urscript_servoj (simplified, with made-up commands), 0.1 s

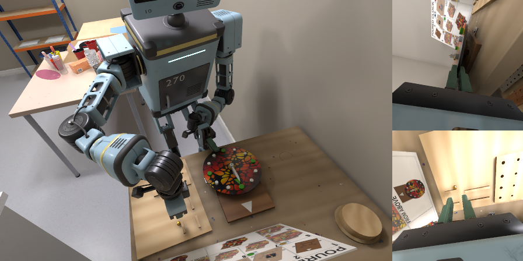R joints 100 43 -77 78 -99 93 -45, 581 -307 90, 0 1 -100, -98 19 0, 22. L joints 24 4 -64 104 -80 -61 -13, 414 -47 34, 100 -8 0, 0 -1 -100, 6. Torso joints 448. Base. Camera 873 -361 685, -65 33 -69, 51 85 -8
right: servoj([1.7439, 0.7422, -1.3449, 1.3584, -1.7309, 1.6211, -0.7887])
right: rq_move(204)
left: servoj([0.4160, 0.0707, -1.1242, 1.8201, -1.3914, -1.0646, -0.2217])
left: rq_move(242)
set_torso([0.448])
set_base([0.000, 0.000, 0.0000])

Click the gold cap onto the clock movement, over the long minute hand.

right: servoj([1.7072, 0.7472, -1.3567, 1.3118, -1.7555, 1.5772, -0.8165])
left: servoj([0.4146, 0.0693, -1.1232, 1.8200, -1.3881, -1.0657, -0.2192])
left: rq_move(255)
set_base([0.000, 0.000, 0.0001])
